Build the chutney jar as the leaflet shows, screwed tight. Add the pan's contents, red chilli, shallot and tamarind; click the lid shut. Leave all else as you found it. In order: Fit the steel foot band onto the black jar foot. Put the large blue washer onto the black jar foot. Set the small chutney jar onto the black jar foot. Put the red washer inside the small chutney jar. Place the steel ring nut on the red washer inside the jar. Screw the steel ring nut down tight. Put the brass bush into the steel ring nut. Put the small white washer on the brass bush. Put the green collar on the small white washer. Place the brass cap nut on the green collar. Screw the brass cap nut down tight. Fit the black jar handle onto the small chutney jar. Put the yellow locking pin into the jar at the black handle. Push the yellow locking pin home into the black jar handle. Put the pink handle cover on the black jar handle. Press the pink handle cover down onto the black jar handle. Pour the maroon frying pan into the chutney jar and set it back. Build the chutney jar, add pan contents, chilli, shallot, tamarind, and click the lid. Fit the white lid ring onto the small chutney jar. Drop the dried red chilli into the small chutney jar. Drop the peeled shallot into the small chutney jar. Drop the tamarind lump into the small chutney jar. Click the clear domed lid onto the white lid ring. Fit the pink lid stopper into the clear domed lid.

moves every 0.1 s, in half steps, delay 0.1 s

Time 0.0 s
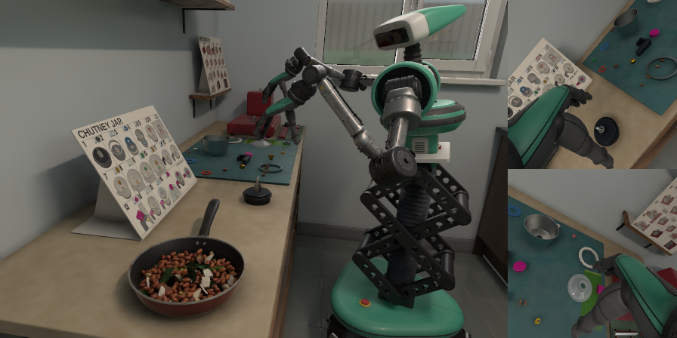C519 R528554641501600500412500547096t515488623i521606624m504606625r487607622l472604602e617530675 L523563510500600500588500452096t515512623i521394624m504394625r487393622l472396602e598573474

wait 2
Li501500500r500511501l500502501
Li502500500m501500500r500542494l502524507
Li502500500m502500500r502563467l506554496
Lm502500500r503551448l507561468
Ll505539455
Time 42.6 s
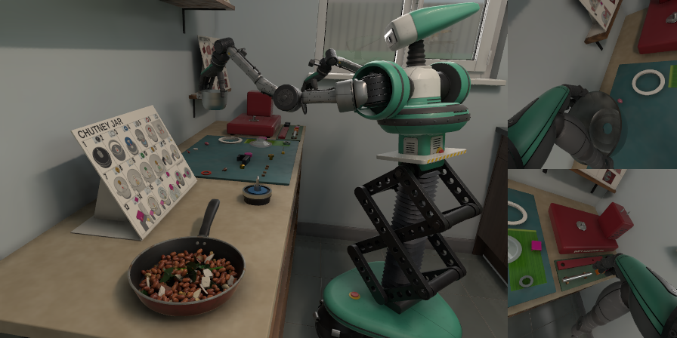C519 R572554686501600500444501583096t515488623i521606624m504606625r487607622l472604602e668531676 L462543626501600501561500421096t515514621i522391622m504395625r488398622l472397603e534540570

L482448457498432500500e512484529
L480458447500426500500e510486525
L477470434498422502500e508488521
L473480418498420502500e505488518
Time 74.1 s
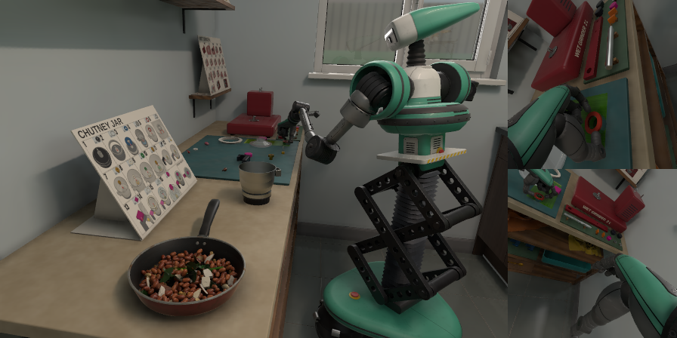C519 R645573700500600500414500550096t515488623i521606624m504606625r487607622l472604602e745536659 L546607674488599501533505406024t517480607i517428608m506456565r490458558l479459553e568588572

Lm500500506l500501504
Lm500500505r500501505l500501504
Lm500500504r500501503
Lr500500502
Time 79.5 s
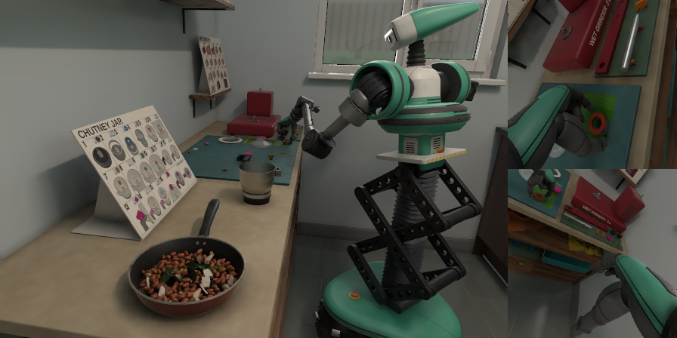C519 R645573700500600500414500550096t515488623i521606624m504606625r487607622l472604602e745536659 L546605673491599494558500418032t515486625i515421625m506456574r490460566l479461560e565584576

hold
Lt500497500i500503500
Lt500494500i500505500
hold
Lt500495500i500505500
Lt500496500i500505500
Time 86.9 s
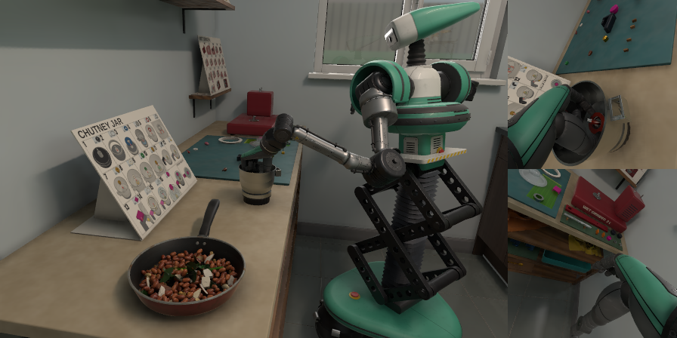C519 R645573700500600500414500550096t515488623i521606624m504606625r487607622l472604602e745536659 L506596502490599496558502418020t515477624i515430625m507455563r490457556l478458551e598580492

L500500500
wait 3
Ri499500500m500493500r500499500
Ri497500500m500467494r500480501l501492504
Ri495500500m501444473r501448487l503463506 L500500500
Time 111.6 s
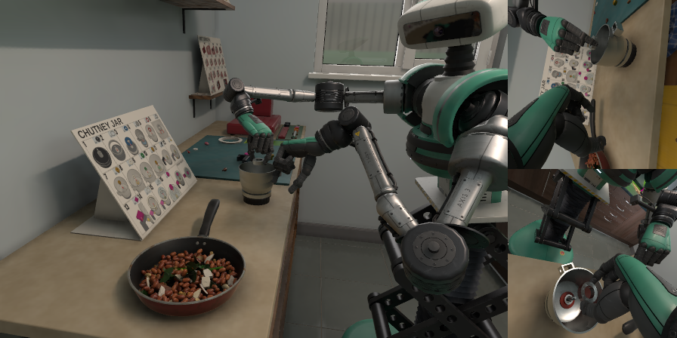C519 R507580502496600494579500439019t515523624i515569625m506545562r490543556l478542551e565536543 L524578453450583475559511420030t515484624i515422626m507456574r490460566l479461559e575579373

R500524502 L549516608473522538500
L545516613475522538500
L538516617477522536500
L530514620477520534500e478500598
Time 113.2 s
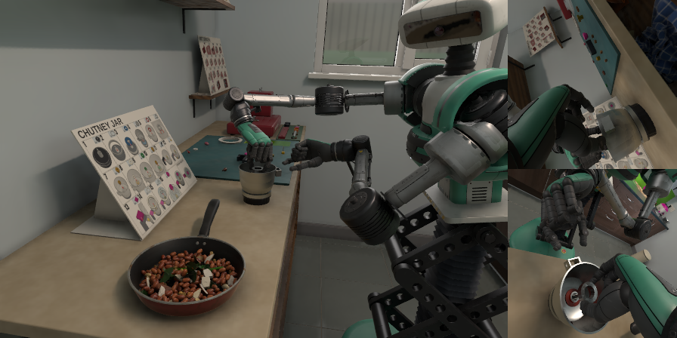C519 R507586502495600494579500439019t515523624i515569625m506545562r490543556l478542551e565538543 L532585509408532476526500403030t515484624i515422626m507456574r490460566l479461559e565582417

L461524489t500497500i500503500r499500500
L465516491t500498500i500502500
L480506496t500495499i500505499m500500499r500499499l500499499
Lt500501500i500501500m500500501r500499500l500500501
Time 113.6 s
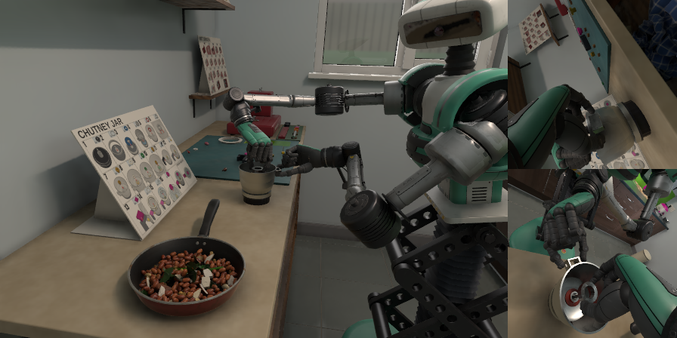C519 R507586502495600494579500439019t515523624i515569625m506545562r490543556l478542551e565538543 L524589507409532475526500404024t515480624i515426626m507456574r490460566l479461559e564582413

Lt500496499i500505499m500500499r500500499l500499500
Lt500501501i500499501m500500501r500500501l500500501
Lt500496500i500504500m499500500r500501500
Lt500498501m500500501
Lt500496500i500505500
Lt500496500i500505500
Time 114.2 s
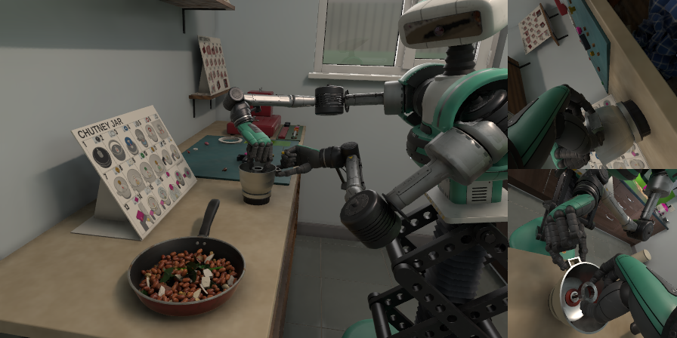C519 R507586502495600494579500439019t515523624i515569625m506545562r490543556l478542551e565538543 L524589507408532475526500403017t515476624i515431625m506456574r490460566l479461560e564582412

Lt500495500r500499500
Lt500493498i500507498
Lt502480494i503520493m500500497r500499498l500500498
Lt504467487i506532486r500500497l501500497
Lt504464485i506535484m500500497r500500497
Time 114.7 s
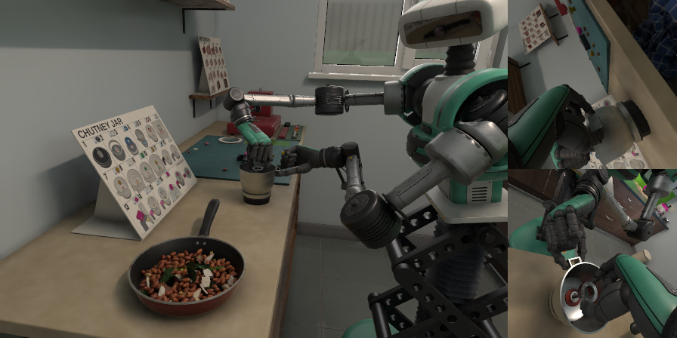C519 R507586502495600494579500439019t515523624i515569625m506545562r490543556l478542551e565538543 L524589507408532475526500403013t515473624i515434625m507456574r490459565l478461559e564582412

Lt505464484i507535483m500500497r500500497l501499497
Lm500500497r500500497
Lm500500497l500500498
Lm500500497r500500497l500500498
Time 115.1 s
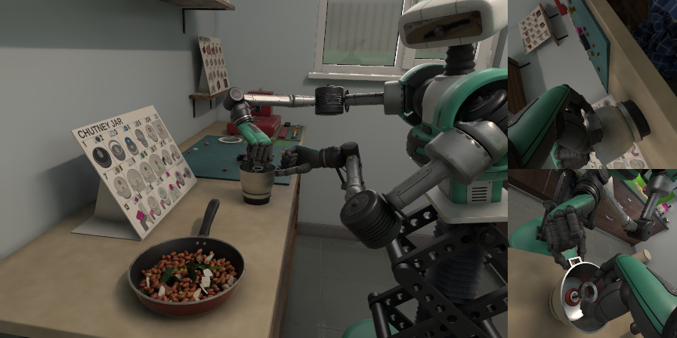C519 R507586502495600494579500439019t515523624i515569625m506545562r490543556l478542551e565538543 L524589507409532475526500403011t515472624i515435625m507456569r490460561l479460556e564582412

hold
R500502500 Lm500500497r500499497l500499498
R500506498
R500510498 Lm500500497r500499498l500499498
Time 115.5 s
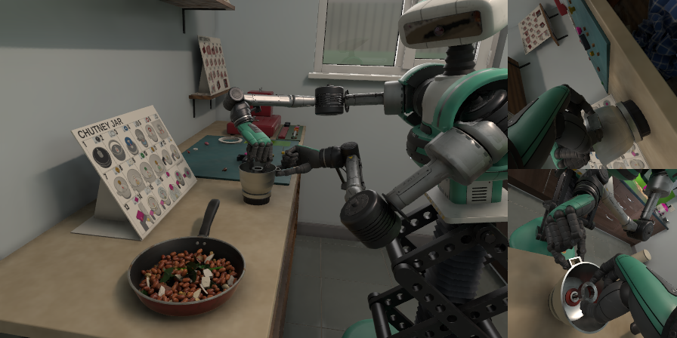C519 R507586502495600494579500439019t515523624i515569625m506545562r490543556l478542551e565538542 L524589507409532475526500403011t515472624i515435625m507456566r490459559l479460553e564582412

R500510498
R500510498
R500510498 Lm500499499r500499499
R500510498
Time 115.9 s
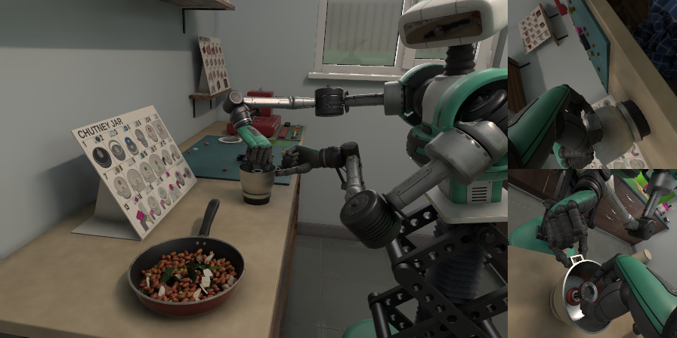C519 R507588502495600494579500439019t515523624i515569625m506545562r490543556l478542551e565539542 L524589507409532475526500403011t515472624i515435625m507456563r490459557l478459551e564582412

R500510500
R502510500
R502510500e502498506
R500510500e502498502
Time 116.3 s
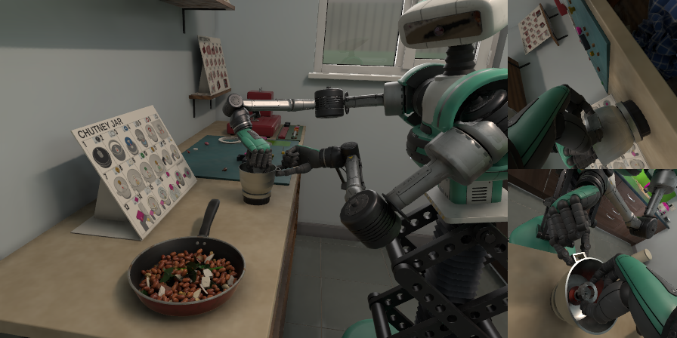C519 R507591502495600494579500439019t515523624i515569625m506545562r490543556l478542551e565541541 L524589507409532475526500403012t515472624i515435625m507455563r490458556l478459551e564582412

R500508500
R500508500
R500510500
R500510500
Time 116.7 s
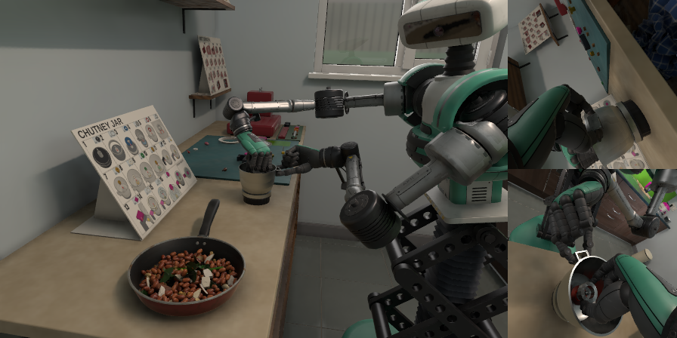C519 R507593502495600494579500439019t515523624i515569625m506545562r490543556l478542551e565541542 L524589507409532475526500403012t515472624i515435625m507455563r490458556l478459551e564582412

R500510500
R500510500
R502510500
R502506500
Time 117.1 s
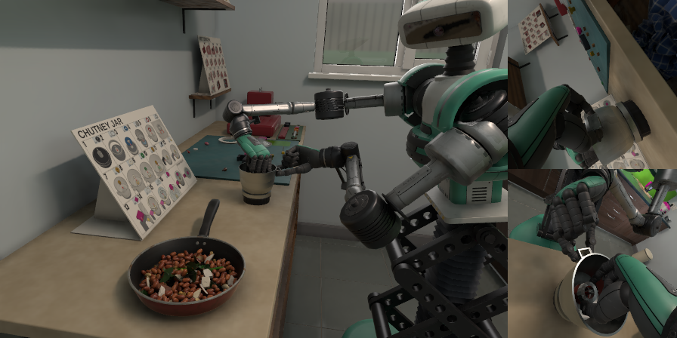C519 R507596502495600494579500439019t515523624i515569625m506545562r490543556l478542551e565542541 L524589507409532475526500403012t515472624i515435625m507455563r490458556l478459551e564582412

R500504500
hold
hold
hold
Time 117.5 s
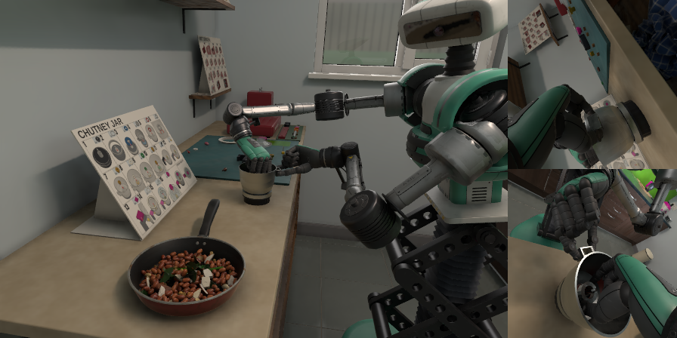C519 R507597502495600494579500439019t515523624i515569625m506545562r490543556l478542551e565542541 L524589507409532475526500403012t515472624i515435625m507455563r490458556l478459551e564582412

hold
Rt500514497i502487497
Rt500517496i503484496
Rt500518495
R500498500500506502500t500519495i502482495
R502500500500532502500t501518495
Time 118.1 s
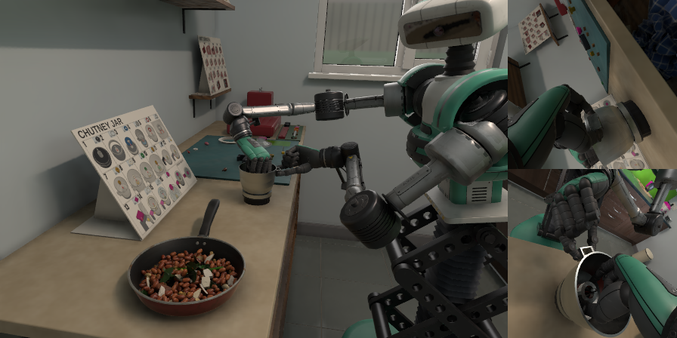C519 R507597502495600494579500439018t515524624i516569626m506545562r490543556l478542551e565542541 L524589507409532475526500403012t515472624i515435625m507455563r490458556l478459551e564582412

R502502500500560500500
R502502500498584500500e547516586
R500500498498600500500
R502500498498608500500
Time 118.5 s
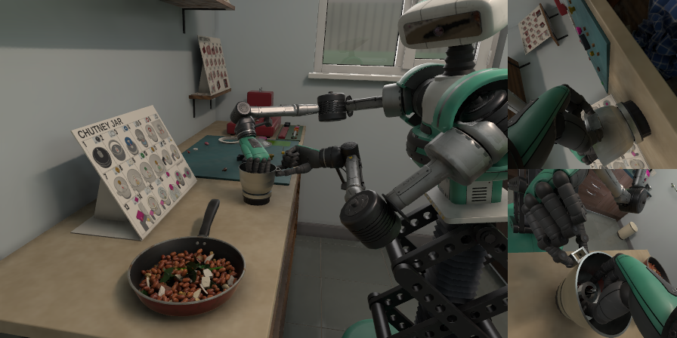C519 R507597502492600497550501413018t514524624i515569625m506545562r490543556l478542551e571545553 L524589507409532475526500403012t515472624i515435625m507455563r490458556l478459551e564582412

R502500498498608500500e563500579
R500500500498602500500
R500500500500596500500
R500502500500592502500
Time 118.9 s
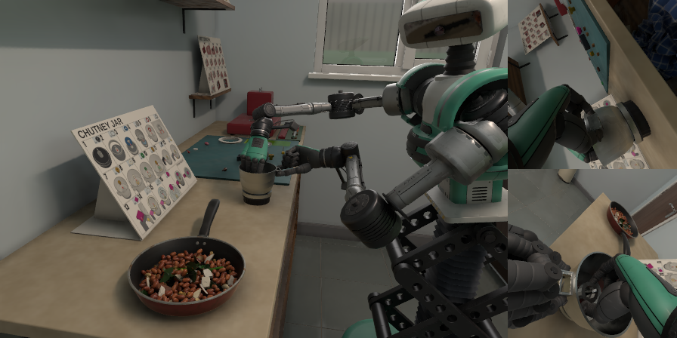C519 R507597502493600503475501403018t514524624i515569625m506545562r490543556l478542551e584545569 L524589507409532475526500403012t515472624i515435625m507455563r490458556l478459551e564582412

R500502500500590502500t503518495
R500502500500592500500
R498502500500596500500
R498502500500598500500
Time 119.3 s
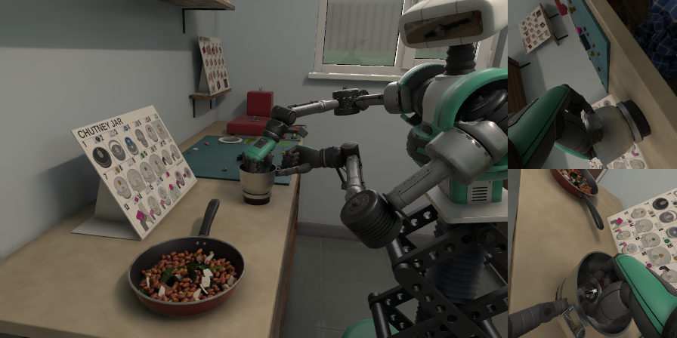C519 R507597502496600507421501439018t515524624i515569625m506545562r490543556l478542551e588543574 L524589507408532475526500403012t515472624i515435625m507455563r490458556l478459551e564582412

R500502500500602500500
R498502500502606500500
R498502502502610500500
R500500502502606500500
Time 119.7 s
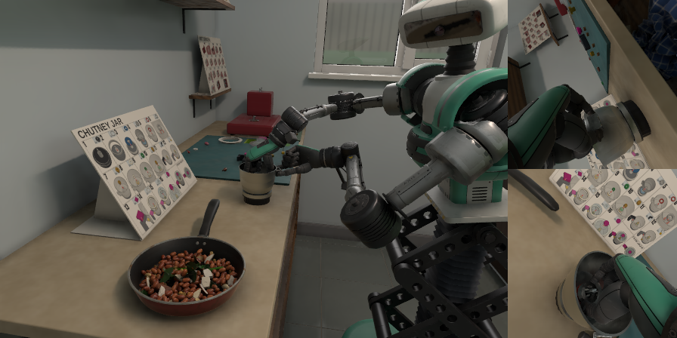C519 R506597502501600507400500508018t515523624i515569625m506545562r490543556l478542551e582546567 L524589507408532475526500403012t515472624i515435625m507455563r490458556l478459551e564582412

R500500502502594498500e452514426
R500500500504576498500
R502500500504544498500
R502500500502516498500
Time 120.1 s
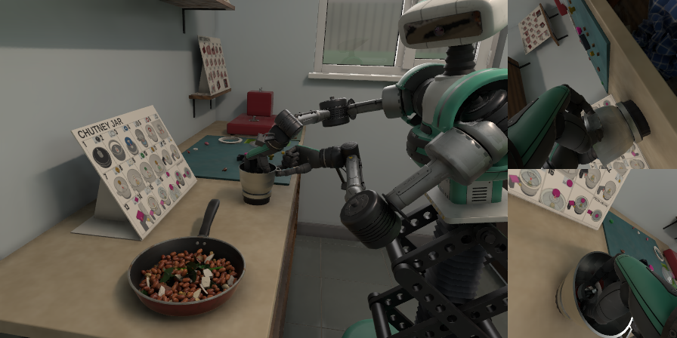C519 R506597502505600505427500568018t515523624i515569625m506545562r490543556l478542551e573550553 L524589507409532475526500403012t515472624i515435625m507455563r490458556l478459551e564582412

hold
hold
R502500500
hold
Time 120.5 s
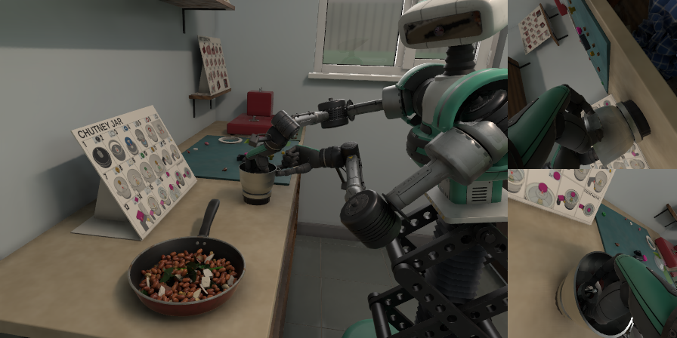C519 R506597502506600505432500573018t515523624i515569625m506545562r490543556l478542551e572550551 L524589507408532475526500403012t515472624i515435625m507455563r490458556l478459551e564582412

R502500500
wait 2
Rt501513497i502488497
R502500500t500504499i500496499
Rt500499500i500501500
Rt500498500i500501500
Rt500498500i500501500
Rt500498500i500502500
Rt500496500i500503500
Rt500497500i500503500
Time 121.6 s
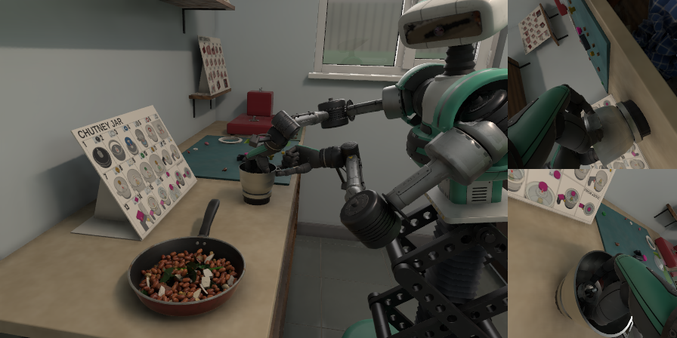C519 R507597502506600505432500573023t515521624i515573625m506545562r490543556l478542551e572550551 L524589507408532475526500403012t515472624i515435625m507455563r490458556l478459551e564582412

Rm500499504r500499502l500499502
Rm500499506r500498506l500499503
R500500500500494500500m500500506r500499504l501497504
R500500498500468500500m500500506r500499502l501499505
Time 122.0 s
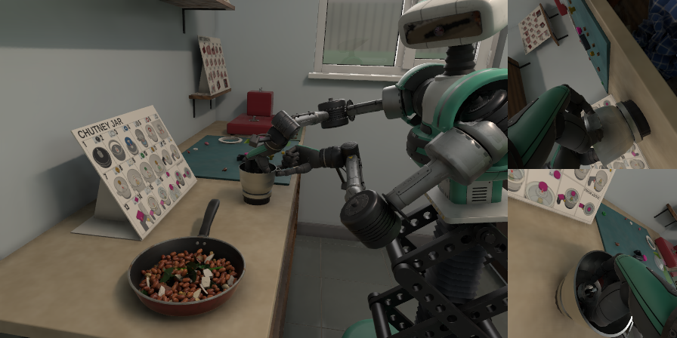C519 R507597502506600505432500573026t515518624i515575625m506544567r490541560l478541554e572550551 L524589507408532475526500403012t515472624i515435625m507455563r490458556l478459551e564582412

R502502498500436500500m500500505r500498504e526486550
R504502498500412500500m500499504
R504500500500400500500m500500502l500500502
R504500500498394500500m500500502r500500502e554482570
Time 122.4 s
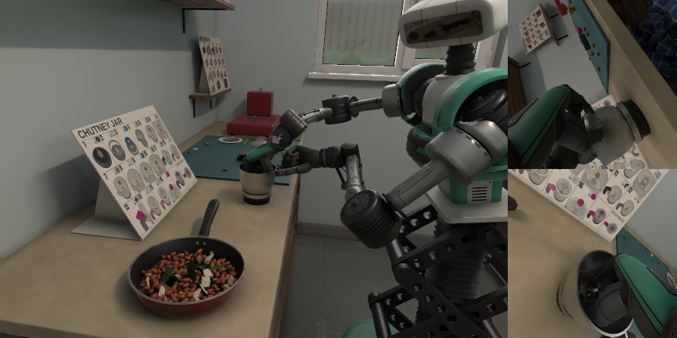C519 R507598502503600508405500532026t515518624i515576626m506544573r490539564l479540558e577548560 L524589507408532475526500403012t515472624i515435625m507455563r490458556l478459551e564582412

R502500500498392500500t499500501m500500501
R502498500498394500500r500501501
R502498500498398500500r500501501e529476534
R502498502496402500500
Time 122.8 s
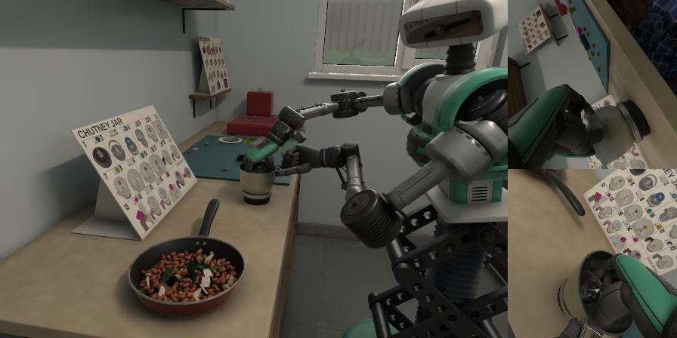C519 R507598502497600508410501456026t515518625i515576626m506544574r490540565l479539559e586545572 L524589507408532475526500403012t515472624i515435625m507455563r490458556l478459551e564582412

R500496502496408500500
R498496500496408500500t500499500
R500498500498408500500
R500498500498404500500
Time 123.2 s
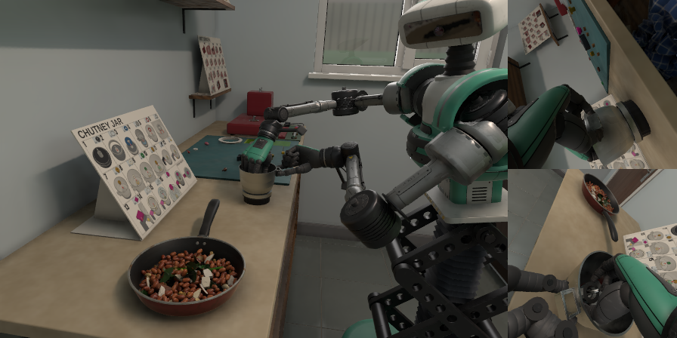C519 R507598502493600504458501409026t515518625i515576626m506544574r490540566l479539559e587543573 L524589507408532475526500403012t515472624i515435625m507455563r490458556l478459551e564582412

R500498500498398500500e449508444
R500498500498394498500
R498496500500392500500
R500498500500398500500e434482405
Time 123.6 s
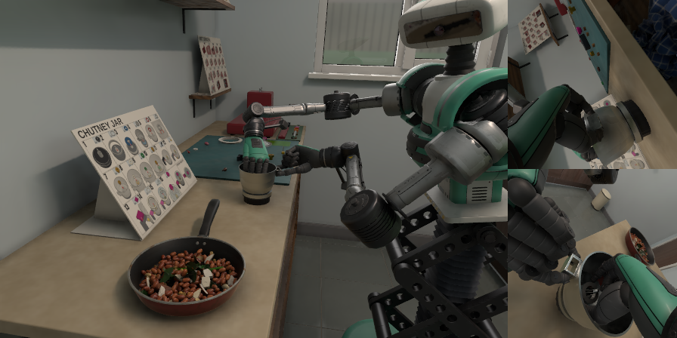C519 R507598502492600497530500405027t514518625i515576626m506544574r490540566l479539559e577545562 L524589507409532475526500403012t515472624i515435625m507455563r490458556l478459551e564582412

R500498500502410498500
R500498500502432498500
R500498500502464500500
R500498500502488500500
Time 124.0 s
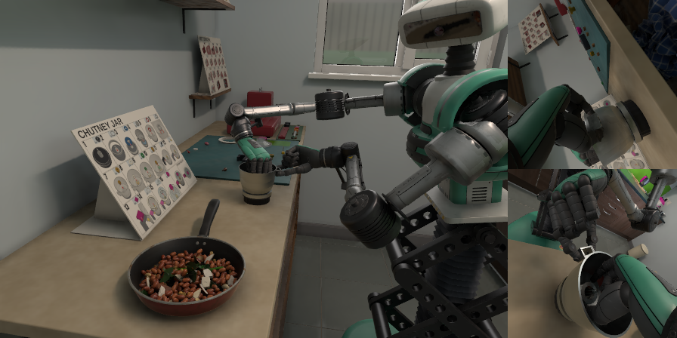C519 R507598502495600493577499437027t514518625i515576626m506544574r490540566l479539559e566542544 L524589507409532475526500403012t515472624i515435625m507455563r490458556l478459551e564582413

hold
hold
R500500502
R500500504
hold
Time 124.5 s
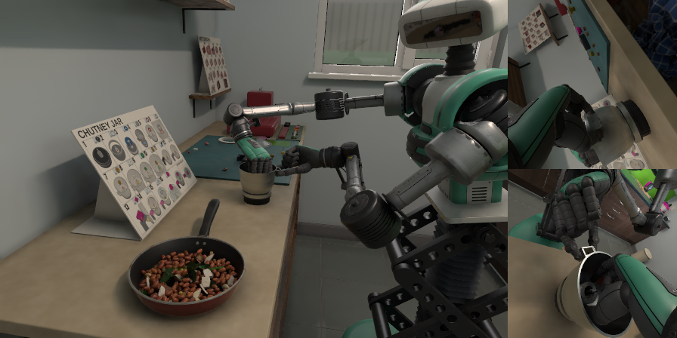C519 R507597502495600493579500438027t514518625i515576626m506544574r490540566l479539559e566542541 L524589507409532475526500403012t515472624i515435625m507455563r490458556l478459551e564582412

hold
hold
Rt500506500i500494500
hold
Rt500506500i500494500
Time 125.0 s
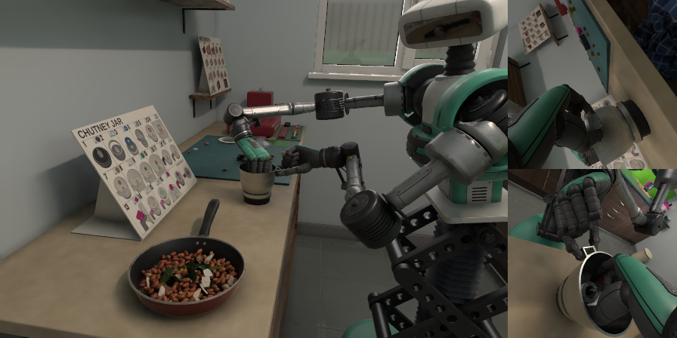C519 R507598502495600493579500438025t515519625i515575626m506544574r490540566l479539559e566542541 L524589507409532475526500403012t515472624i515435625m507455563r490458556l478459551e564582412

Rt500506500i500494500
Rt501505499i501495499
Rt501511497i502488497m500500498r500500498l500500498
Rt502517495i503483495m500500497r500500497
Rt501518495i502482495m500500497l501500497
Ri502482495m500500497r500500497 Lt504464484r499499500
Rm500500497r500500497l501501498
R500500500500516500500t502518495m500500497r500500497l500501498
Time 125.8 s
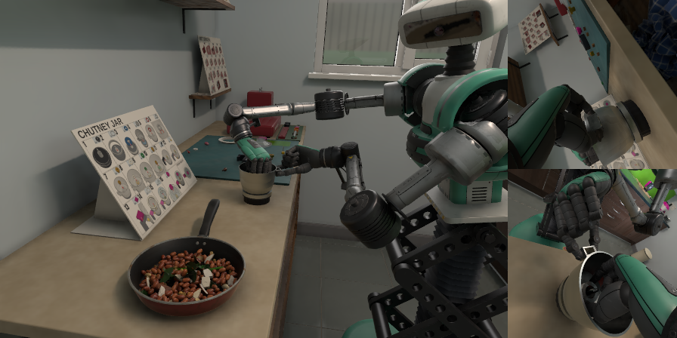C519 R507598502495600493579500438017t515524624i515569625m506544570r490540563l479539556e566542541 L524589507409532475526500403012t515472624i515435625m507455563r490458556l478459551e564582412

R500500500500546500500m500500497r500500497l500500498e522504554
R502502500500574500500m500500497l500500498
R502502500500594502500m500500497r500501497l500501498
R502502500500604502500e566508599
